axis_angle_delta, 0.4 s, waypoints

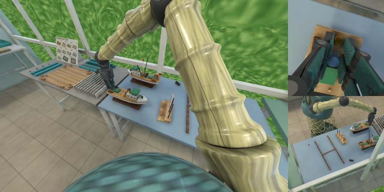R 768 151 917, 1 1 -100, 82 -57 0, 18. Base. Camera 131 -14 1407, 70 -12 -71, -16 -99 0

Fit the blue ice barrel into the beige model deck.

position: 0.0 0.0 -1.0; rotation: -0.98 0.21 -0.02 0.5; gripper: 0.1
base: 0.1 0.0 0.0
